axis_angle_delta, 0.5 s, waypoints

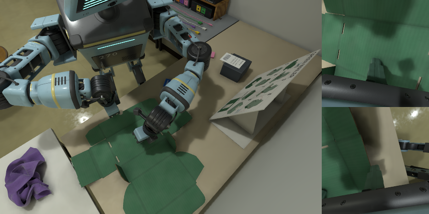R 406 -115 48, -13 -3 -99, -97 -19 13, 0. L 567 -36 17, -16 -39 -91, -23 91 -35, 0. Base. Camera 885 -44 714, -53 18 -83, 36 93 -3

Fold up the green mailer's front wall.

right position: -0.9 -2.9 -3.3; rotation: 0.23 -0.97 -0.04 8.2
left position: -0.2 0.0 -0.9; rotation: 0.52 0.81 -0.27 0.5
base: 0.0 0.0 0.0
